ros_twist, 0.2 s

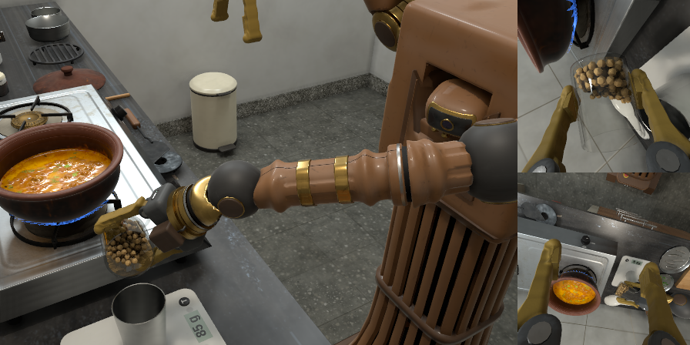R 454 -203 400, 0 0 -100, 0 100 0, 100. L 717 -39 171, 57 -55 -61, -49 37 -79, 67. Camera 829 522 670, -42 -71 -57, -87 49 2

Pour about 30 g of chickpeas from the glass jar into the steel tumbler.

right_twist: {linear: {x: 0.000, y: 0.000, z: 0.000}, angular: {x: 0.00, y: 0.00, z: 0.00}}
right_gripper: {position: 0.100}
left_twist: {linear: {x: 0.000, y: 0.000, z: 0.000}, angular: {x: 0.00, y: 0.00, z: 0.00}}
left_gripper: {position: 0.059}
